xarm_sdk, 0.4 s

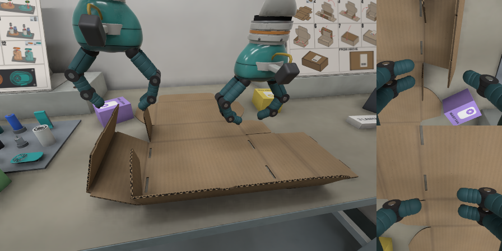R 489 -126 76, 1 0 -100, -15 99 0, 41, tips 0 -29 129, 12 28 130, -12 30 131. L 461 120 128, 0 7 -100, -13 99 7, 59, tips 0 38 137, 12 -38 138, -12 -38 138. Base. Head 0 33. Camera 197 0 252, 84 0 -55, 0 -100 0
right.set_servo_cartesian([488.8, -125.5, 76.0, 179.9, 0.4, -171.1])
right.set_gripper_position(277)
right.move_thumb(0.0, -29.4, 129.4)
right.move_index(11.5, 27.8, 130.4)
right.move_middle(-11.5, 29.8, 131.3)
left.set_servo_cartesian([461.0, 119.5, 128.0, 176.2, 0.4, -172.7])
left.set_gripper_position(396)
left.move_thumb(0.0, 38.0, 137.5)
left.move_index(11.5, -37.8, 138.5)
left.move_middle(-11.5, -37.8, 138.4)
base.move(0.0, 0.0, 0.0)
head.move(0.0, 33.2)

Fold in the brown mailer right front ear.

right.set_servo_cartesian([453.8, -139.0, 83.3, 171.5, -1.8, -172.3])
right.set_gripper_position(272)
right.move_thumb(0.0, -28.9, 129.7)
right.move_index(11.5, 28.3, 130.3)
right.move_middle(-11.5, 28.4, 130.2)
left.set_servo_cartesian([464.7, 78.3, 132.2, 177.5, 0.2, -172.7])
left.set_gripper_position(405)
left.move_thumb(0.0, 39.1, 137.6)
left.move_index(11.5, -38.1, 138.4)
left.move_middle(-11.5, -38.1, 138.4)
base.move(-0.1, -0.1, 0.0)
